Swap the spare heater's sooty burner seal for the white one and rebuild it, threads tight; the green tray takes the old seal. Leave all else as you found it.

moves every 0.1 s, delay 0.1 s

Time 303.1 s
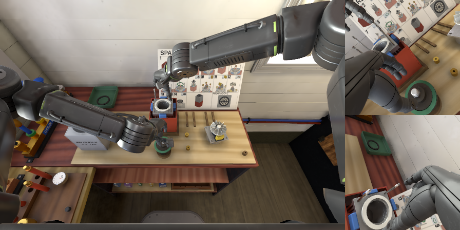C553 R490599354499600502443498582059t513491604i513588604m505537562r492534555l482533550e567524306 L490622318514599498486500401044t513489605i520432605m505432605r492466556l482467550e410553304 E500553

R500498499499540503500e488518509
R500499499499540502500
R500499499499539502500
R500499498499539502500e470502503
R500500498499538502500
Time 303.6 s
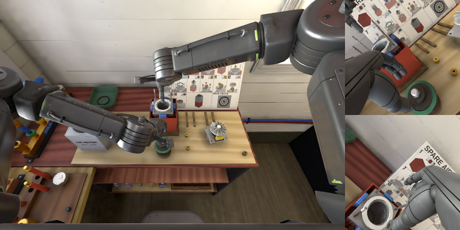C553 R490599354497600501496499600059t513491604i513588604m505537562r492534555l482533550e560528309 L490622318514599498486500401044t513489605i520432605m505432605r492466556l482467550e410553303 E500553

R500505498499535501500e467498500
R500512499500529501500e468498499
R501522499500519500500e474505501
R501532499e482514503
R501536499e489520505
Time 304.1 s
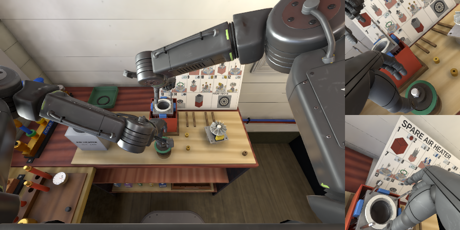C553 R490602354495600502540500592059t513491604i513588604m505537562r492534555l482533550e549528309 L490622318514599498486500401044t513489605i520432605m505432605r492466556l482467550e410553304 E500553

R501536499
R501531499
R501525498e498523505
R500516497e500516503
R500508495
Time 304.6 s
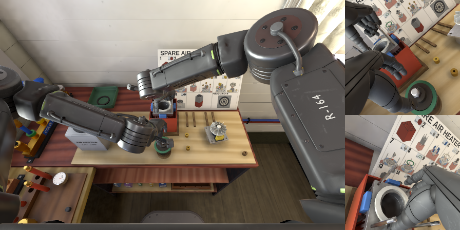C553 R490616354496600502543500590059t513491604i513588604m505537562r492534555l482533550e545536311 L490622318514599498486500401044t513489605i520432605m505432605r492466556l482467550e410553303 E500553

hold
R499500495
hold
hold
R500499498
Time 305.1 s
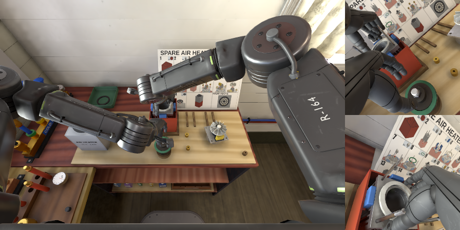C553 R489618353496600502542500591059t513491604i513588604m505537562r492534555l482533550e545538311 L490622318514599498486500401044t513489605i520432605m505432605r492466556l482467550e410553303 E500553

R500499498
hold
hold
R502498500
R503496503
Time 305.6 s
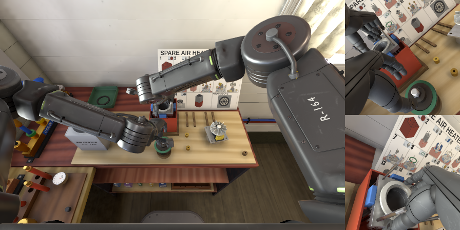C553 R489618353496600502542500591059t513491604i513588604m505537562r492534555l482533550e545538311 L490622318514599498486500401044t513489605i520432605m505432605r492466556l482467550e410553303 E500553

R504491504e502494499
R503486503e501487497
R502482501
R501482500
R501486499
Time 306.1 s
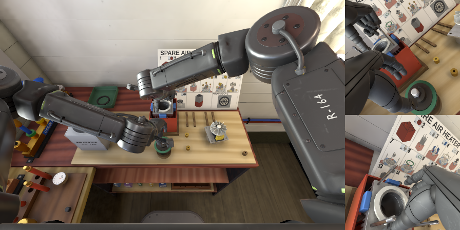C553 R490614354496600502542500591059t513491604i513588604m505537562r492534555l482533550e545534311 L490622318514599498486500401044t513489605i520432605m505432605r492466556l482467550e410553303 E500553

hold
R501497499
hold
hold
R501485499 L501510499501499500500
R501470499500499500500 L501520499e503512502
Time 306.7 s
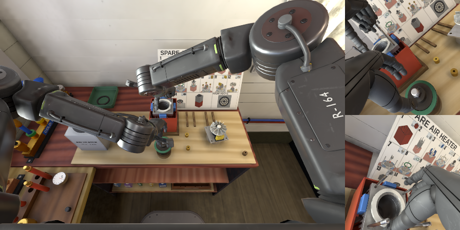C553 R490611354496600502542500591059t513491604i513588604m505537562r492534555l482533550e546532310 L490622318514599498486500401044t513489605i520432605m505432605r492466556l482467550e410553303 E500553

R504458498501495499500 L500527499e505515502
R508457497502490497500 L500528499
R514468496503482495500 L500524499
R517481495503474493500e526480492 L501520499
R520491495504469491500e531489494 L501512499
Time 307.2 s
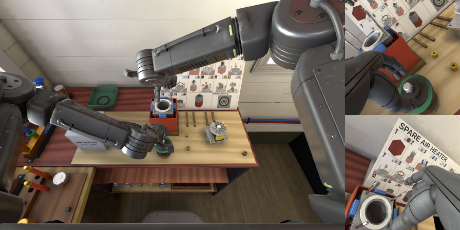C553 R492598354498600504534497594059t513490604i513588604m505537562r492534555l482533550e551524308 L490631318514599498487500401044t513489605i520432605m505432605r492466556l482467550e412559304 E500553

R521496495504467490500e537498496 L501506499
R522498495504467490500e540504497
R522498494505467490500e539501494
R522498494505467491500e537497491
R522498494505467491500
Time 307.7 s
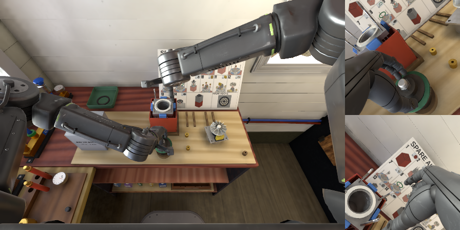C553 R500596353508599511489490599059t513490604i513588604m505537562r492534555l482533550e566521305 L490634318514599498487500401044t513489605i520432605m505432605r492466556l482467550e412561304 E500553

R522498494504467491500
R522499494504466490500
R522499494504466490500e537503487
R522499494505467490500e537506486
R522499494505467491500e536510486
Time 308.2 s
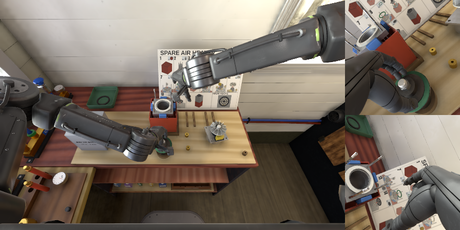C553 R509595351514596522444489582059t513490604i513588604m505537562r492534555l482533550e580520300 L490634318514599498487500401044t513489605i520432605m505432605r492466556l482467550e412561304 E500553

R523499494505467491500e537511484
R523499494505467490500e534511484
R523500493505467490500e530510484
R524503492508468491500e532515483
R526508489512470492500e537524480
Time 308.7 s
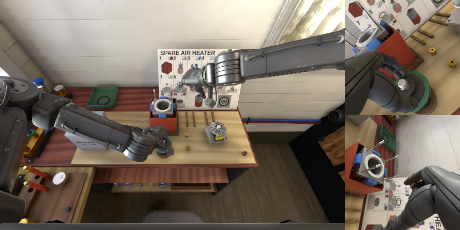C553 R518595349513593535412495547059t513490604i513588604m505537562r492534555l482533550e594524294 L490634318514599498487500401044t513489605i520432605m505432605r492466556l482467550e412561304 E500553

R531516485518474494500e543539475
R535524480524478496500
R538529477527480498500
R538532475529481499500
R538533475530481499500
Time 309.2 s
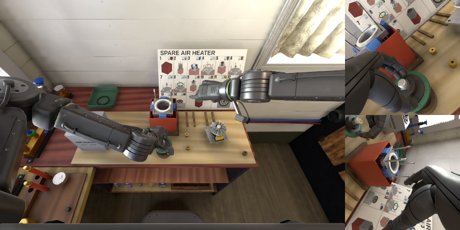C553 R530601344503579561401495512059t513491604i513588604m505537562r492534555l482533550e612539282 L490634318514599498487500401044t513489605i520432605m505432605r492466556l482467550e412561304 E500553

R536532476529482499500
R531529479525485499500
R524524484519488499500
R518522487514491498500
R516521490512492498500
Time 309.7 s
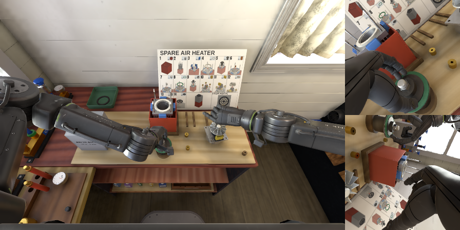C553 R543612337486552584401496487059t513490604i513588604m505537562r492534555l482533550e624560261 L490634318514599498487500401044t513489605i520432605m505432605r492466556l482467550e411561304 E500553

R512524492509495499500
R509528494505497499500
R505528496
R502525498
R500517498
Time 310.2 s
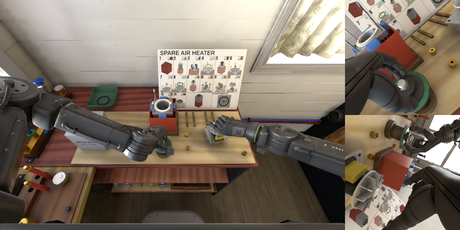C553 R547622335481542589402499479059t513490604i513588604m505537562r492534555l482533550e624571252 L490634318514599498487500401044t513489605i520432605m505432605r492466556l482467550e411561304 E500553

hold
R499503498
hold
hold
hold
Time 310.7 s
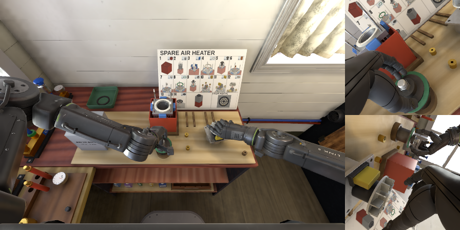C553 R548627334481542589402500479059t513490604i513588604m505537562r492534555l482533550e624575251 L490634318514599498487500401044t513489605i520432605m505432605r492466556l482467550e411561304 E500553

hold
hold
R498499499 L498500499
hold
L498500500
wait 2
L499499499
hold
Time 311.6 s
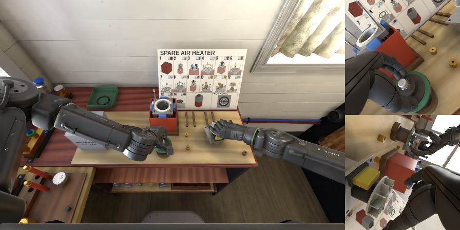C553 R547626334481542589402500479059t513490604i513588604m505537562r492534555l482533550e624575252 L490634318514599498487500401044t513489605i520432605m505432605r492466556l482467550e411561304 E500553

Lt500495500i500505500m500504500
Lt500490500i500510500m500510500
Lt500488500i500512500m500512500
Lt500497500i500501500m500501500
Lt501489497i499505499m500504498r500500498l500500499
Lt502478493i499510497m499508497l501500498
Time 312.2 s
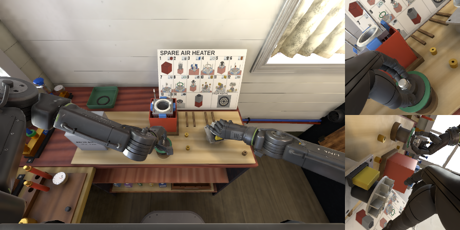C553 R547626334481542589402500479059t513490604i513588604m505537562r492534555l482533550e624575252 L490634318514599498487500401028t512481605i520440605m505440605r492466556l482467550e411561304 E500553

Lt503471489i498514496m499513495r500500497
Lt503474490i498515496l501500498
Lt503473489i498516495m500513495r500500498l501500498
Lt503474490r500500498
Lr500500498l500500498
Li498516495r500500498l500500498
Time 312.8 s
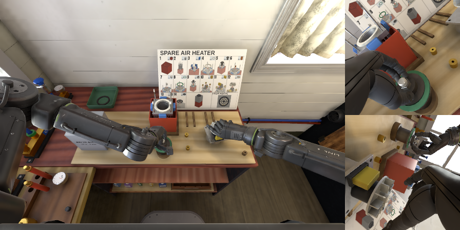C553 R547626334481542589402500479059t513490604i513588604m505537562r492534555l482533550e624575252 L490634318514599498487500401022t512477604i520442605m505443604r492466552l483467547e411561304 E500553

hold
Lr500500498l500500498
L500496499
L500488499
L500477499t504473489r500499498l500499499
L499466499e496476500
L499458499
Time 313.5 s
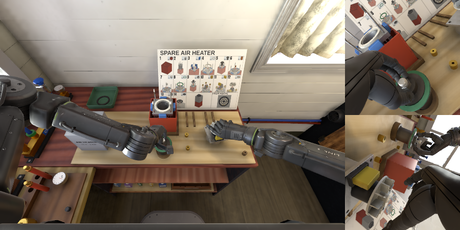C553 R547626334481542589402500479059t513490604i513588604m505537562r492534555l482533550e624575251 L490632318514599498486500401022t512477604i520442605m505443604r492466549l482467544e411560304 E500553

L499454499
L499454499e495466497
L499458499e499462497
L499465498r499499499l500499500e501464497
L500478498e501475498
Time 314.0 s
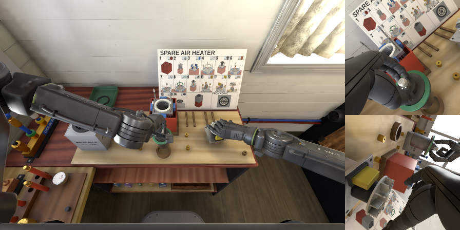C553 R547626334481542589402500479059t513490604i513588604m505537562r492534555l482533550e624575252 L490615318514599499487500401022t512477604i520442605m505443604r492465548l482466543e409547303 E500553

hold
hold
L499498499
hold
hold
Rm500500502
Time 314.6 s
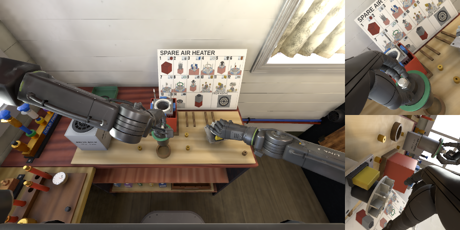C553 R547626334481542589402500479059t513490604i513588604m505537562r492534555l482533550e624575252 L490609318514599498487500401022t512477604i520442605m505443604r491465547l482465543e409541303 E500553

Ri502501500m499502515r500498507l500499502
Rt500499500i504501500m498515532r498505529l501498516
Ri504501500m498543539r497533545l498515536
Ri503501500m499547528r496549539l494545536
Rm500534512r497545520l492554520
Rm500519501r501525503l496538503
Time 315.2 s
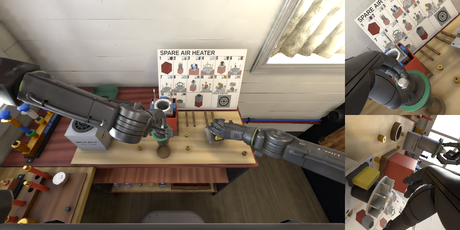C553 R547626334481542589402500479077t513490603i517589604m503570605r488558600l481545586e624575252 L490609318514599498487500401022t512477604i520442605m505443604r491465547l482465543e409541303 E500553

Rr502515498l500517495
Rl501507497
Rr501506499 L499498499
Rl499504498 L499488499e499490498
L498475499501500500500e501472494
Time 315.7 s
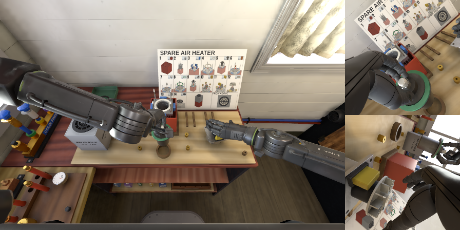C553 R547626334481542589402500479081t513490603i518589604m503589606r490589602l477586587e624575252 L490609318514599498487500401022t512477604i520442605m505443604r491465547l482465543e409541303 E500553

L497462504502500501500e499462490
L497456513e496461486
L497463528502500501500e495474488
L498476544e495490494
L498488554e499504501
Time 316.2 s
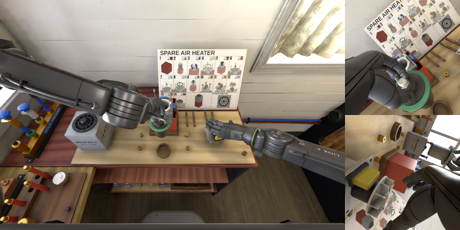C553 R547626334481542589402500479081t513490603i518589604m503589606r490590602l476588586e624575252 L489597322513599500487502401022t512477604i520442605m505443604r491465547l482465543e408529299 E500553

L498495558e503508505
L498498554e505508506
L499499549e508506507
L499499542e509505507
L499499536e510505507
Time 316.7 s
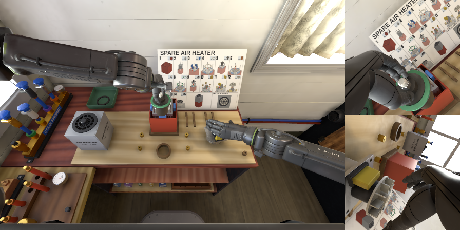C553 R547627334481543588402500479081t513490603i518589604m503589606r490590602l476588586e624575251 L489594343512599500486502401022t512477604i520442605m505443604r491465547l482465543e409530300 E500553

L499504526t505474490i497517495r500499500e507506506
L499509515e505507505
L499509507
hold
hold
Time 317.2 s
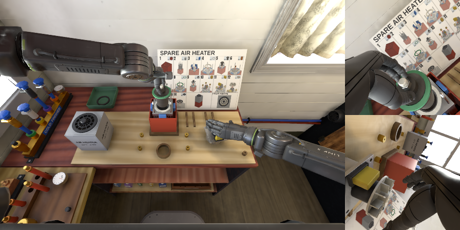C553 R547627334481543589402500479081t513490603i518589604m503589606r490590602l476588586e624575251 L489596354512599501486502401022t514477604i519442605m505444604r491464547l482465543e412533302 E500553

Lt501473489m500511496
hold
hold
L499500499
L499502499
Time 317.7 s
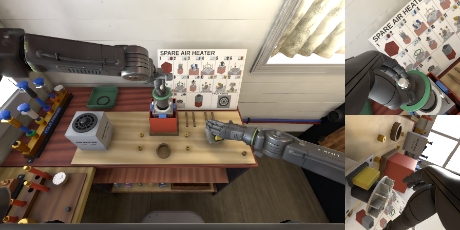C553 R547627334481542589402500479081t513490603i518589604m503589606r490590602l476588586e624575251 L489597354512599501487503401022t513477604i519441605m505443605r491464547l482465543e412533303 E500553

L499503498
L499504498500501500500
L499506498
L498509499
L499513499
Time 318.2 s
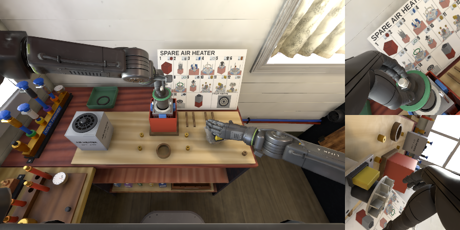C553 R547627334481542589402500479081t513490603i518589604m503589606r490590602l476588586e624575251 L489599354512599501486502401022t513477604i519441605m505443605r491464547l482465543e412534303 E500553

L499518499
L499521499
L499522499t501474489
L499521498e504512504
L499520498e505511504
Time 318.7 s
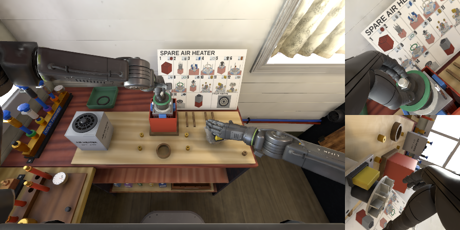C553 R547627334481542589402500479081t513490603i518589604m503589606r490590602l476588586e624575251 L489606354512599501486502401022t513477604i519442605m505443605r491464547l482465543e412539304 E500553

L499517498e504508503
L500513499
L500509499
L499507499
hold
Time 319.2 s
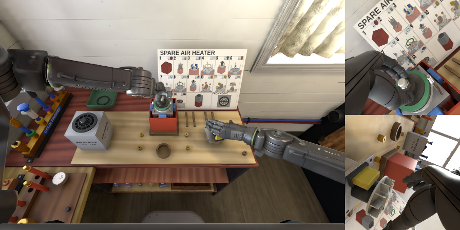C553 R547626334481542589402500479081t513490603i518589604m503589606r490590602l476588586e624575251 L489613354512599501486502401022t511477604i519442605m505443605r491464547l482465543e414542305 E500553

hold
hold
R501511499501500500500 L499500499t503480493i499512496m500509496
R503523499 Lt501493498i500504499m500503499
R503531498 Lt500501500i500499500m500499500
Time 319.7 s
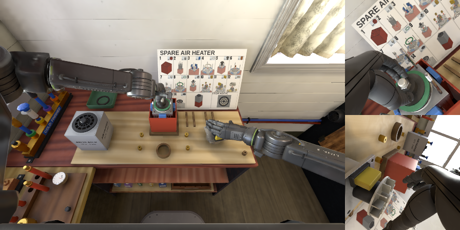C553 R548628334481542589402499479081t513490603i518589604m503589606r490590602l476588586e623575251 L489614354512599501486503401023t511478604i519442605m505443605r491464547l482465543e414543305 E500553

R502531498 L499498499t500501500
R501528498 L499487499t500501500i499498500m500498500
R500522499 L498472498t500502500i499498500m500498500
R500514499 L496456497t500506500i500495500m500494500r500501501l500500501
L491448495499501499500t501509500i501492500m500492500r500500503l500501503e487471487
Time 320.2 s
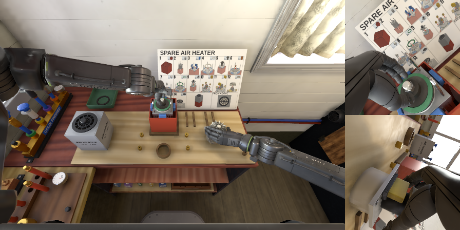C553 R549639334481542589402499479081t513490603i518589604m503589606r490590602l476588586e620584249 L489609354512599501486503401028t511480604i519439605m505440605r491464547l482465543e413541305 E500553

R499502498 L477453491497507494500i501494500r500502505e469477476
L464464487494515488500m501496500r500501503l501502504
L452476483492520484500r500502503l501501503
L446483482492522482500r500501503l500500502
L448487483493521482500l500500501
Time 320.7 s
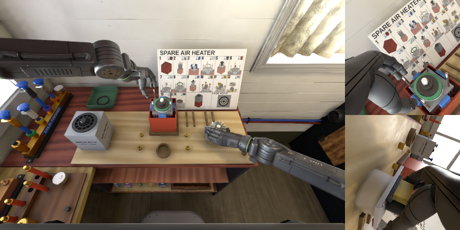C553 R548641334481542589402500479081t513490603i518589604m503589606r490590602l476588586e620586249 L477594350523597491471498404044t512489604i520432605m505433605r491466552l482467548e399534295 E500553

L453489484494519484500t500500501l500500501
L460491486495517486500r500500502
L465493488495514488500l500500501
L472495490496512490500
L478496492497509492500l501500501
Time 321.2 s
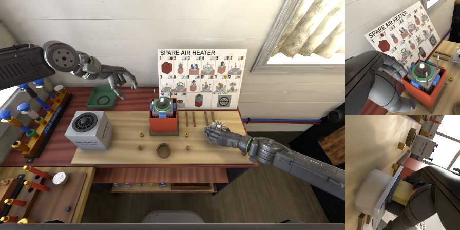C553 R549641334481542589402500479081t513490603i518589604m503589606r490590602l476588586e620586249 L461590344538589476448499414044t512489605i520432605m506433605r491467556l482467549e384543279 E500553

L486497494498506495500
hold
hold
hold
hold
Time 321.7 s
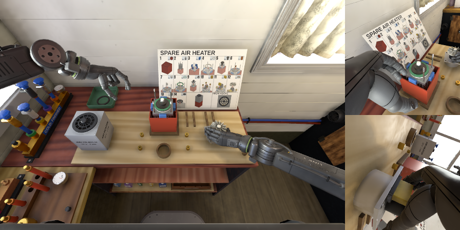C553 R549641334481542589402500479081t513490603i518589604m503589606r490590602l476588586e620586249 L456589342541586471443500418044t512489605i520432605m506433605r491467556l482467550e381546276 E500553

hold
hold
hold
R501500499
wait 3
Rt502509502i500497501m500494500r499502499l500501499
Rt503522501i501494501m500482500
Rt504532501i501480504m500478500
Rt503526500i501478503m500481500
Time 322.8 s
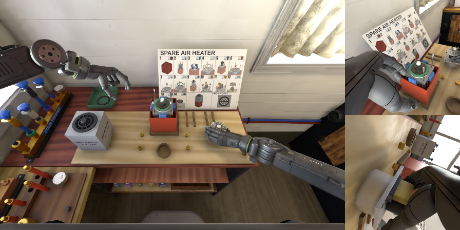C553 R549641334481542589402500479074t514498605i518586605m503583606r489591602l476587586e620586249 L456589342541586471443500418044t512489605i520432605m506433605r491467556l482467550e381546276 E500553

Ri500478501
Rt501511499i499480499
Rt502515497i499480497m500495499
Rt503520495i499479496m500493498
Rt503526492i499479496m500492497
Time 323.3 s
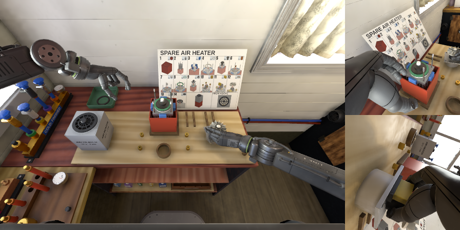C553 R549641334481542589402500479035t516517606i519564608m503565606r489592601l476587586e620586249 L456589342541586471443500418044t512489605i520432605m506433605r491467556l482467550e381546276 E500553

Rt502527492m501492497
Rt501528492m501491497
Rt501528492
hold
hold
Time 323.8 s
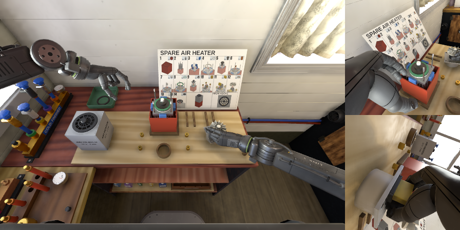C553 R549641334481542589402500479034t517518606i519564608m504564605r489592601l476587586e620586249 L456589342541586471443500418044t512489605i520432605m506433605r491467556l482467550e381546276 E500553

R500489499
R500478499
R500461499
R499448499
R495440501 L500499498
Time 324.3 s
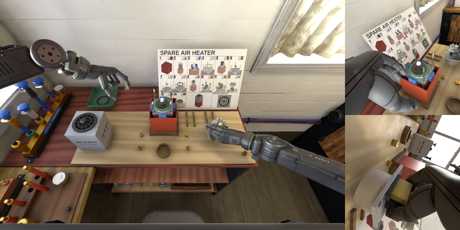C553 R549633334481542589402500479033t518518606i519564608m504564605r489592601l476587586e622582249 L456589342541586471443500418044t512489605i520432605m506433605r491467556l482467550e381546276 E500553

R489437503500501500500
R481439507500504500500
R474442510501507501500
R467445514501509501500
R462448515501509500500
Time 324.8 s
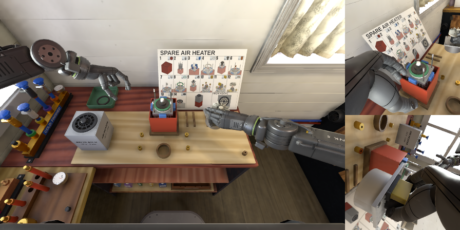C553 R542610337485542590401499484033t518518606i519564608m504564605r489592601l476588586e625564256 L457589342541586471443500418044t512489605i520432605m506433605r491467556l482467550e381546276 E500553

R458450516501509500500
R456451516501509500500
R451456516501508500500
R447462516501507500500
R442472516501505500500
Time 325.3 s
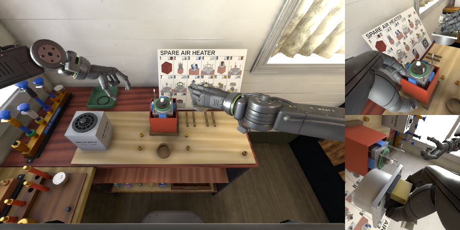C553 R525591344497541591400499497033t518518606i519564608m504563605r489592601l476588586e618558275 L457589342541586471443500418044t512489605i520432605m506433605r491467556l482467550e381546276 E500553

R439482515
R440490513
R444494511
R451497508
R459498507e460501526
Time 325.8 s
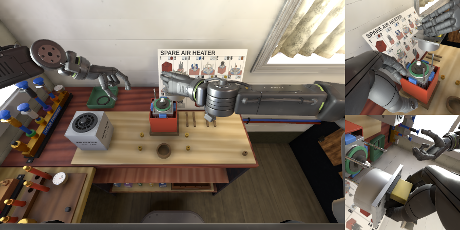C553 R502586351501541591400500501033t519518606i519564608m504563605r489592601l476588586e600557296 L457589342541586471443500418044t512489605i520432605m506433605r491467556l482467550e381546275 E500553

R467498505
R474498504
R483499502
hold
hold
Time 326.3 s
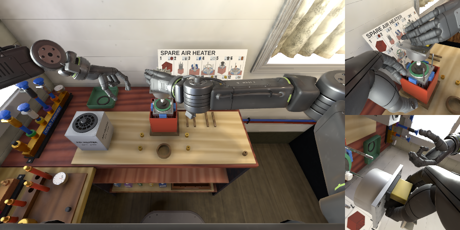C553 R490586353500541591400500501033t519518606i519564608m504563605r489592601l476588586e588558304 L457589342541586471443500418044t512489605i520432605m506433605r491467556l482467550e381546275 E500553

R501498499
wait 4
R502499498
hold
hold
hold
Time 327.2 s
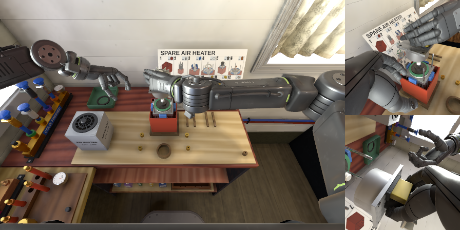C553 R490586353500541591400499500033t519518606i519564608m504563605r489592601l476588586e587558304 L457589342541586471443500418044t512489605i520432605m506433605r491467556l482467550e381546275 E500553

R501499498498501499500
R501501498497502497500
R501502498496502496500
R501503498496502496500
R501506499497502497500
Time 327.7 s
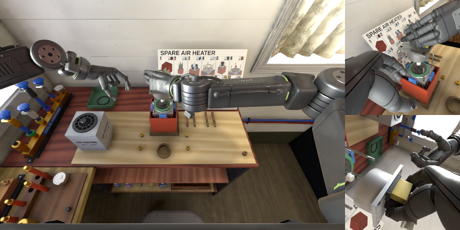C553 R490587353503544590400502502033t519518606i519564608m504563605r489592601l476588586e586557305 L457589342541586471443500418044t512489605i520432605m506433605r491467556l482467550e381546275 E500553

R501510498498501498500
R501514498
R501516498
R501516498
R501515498
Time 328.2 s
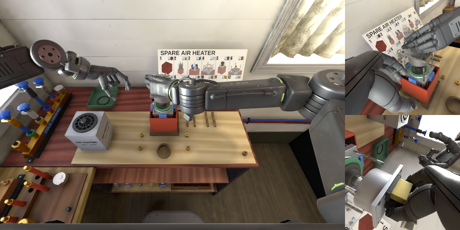C553 R490592353505546589400505503033t519518606i519564608m504563605r489592601l476588586e585558305 L457589342541586471443500418044t512489605i520432605m506433605r491467556l482467550e381546275 E500553

R501512498
R501509499
hold
hold
R501500498
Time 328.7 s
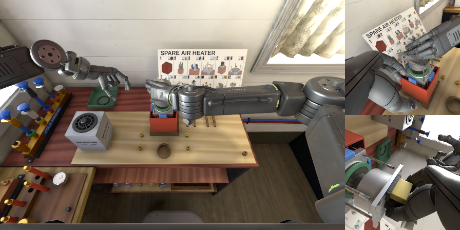C553 R490597353505546589400505503033t519518606i519564608m504563605r489592601l476588586e585562305 L457589342541586471443500418044t512489605i520432605m506433605r491467556l482467550e381546275 E500553

hold
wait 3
R501500499
hold
R501501499
R501502499
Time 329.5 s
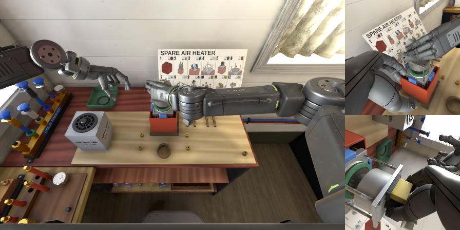C553 R491597353505546589400505503033t519518606i519564608m504563605r489592601l476588586e585563305 L457589342541586471443500418044t512489605i520432605m506433605r491467556l482467550e381546275 E500553

R501503498
R501505498
R501505498
R501506498
R501507499
